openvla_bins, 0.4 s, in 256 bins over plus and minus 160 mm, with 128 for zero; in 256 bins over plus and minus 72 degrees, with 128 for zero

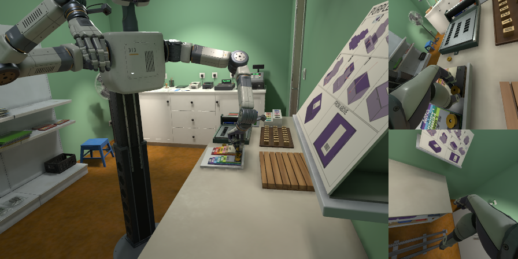R -281 -183 755, 5 95 29, 64 20 -74, 96, tips 15 -12 123, 21 106 124, 4 106 125, -13 107 122, -28 104 102. L 234 95 1361, 5 95 29, 36 26 -90, 17, tips 15 -29 124, 24 -61 126, 7 -62 125, -10 -43 56, -22 -42 51. Base. Camera 559, -5 -95 -29

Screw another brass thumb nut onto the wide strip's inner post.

128 128 128 128 128 128 255 128 128 128 128 128 128 128 128 128 128 128 128 128 128 128 128 128 128 130 166 140 7 128 128 128 128 128 128 128 128 128 128 128 128 128 128 128 128 128 128
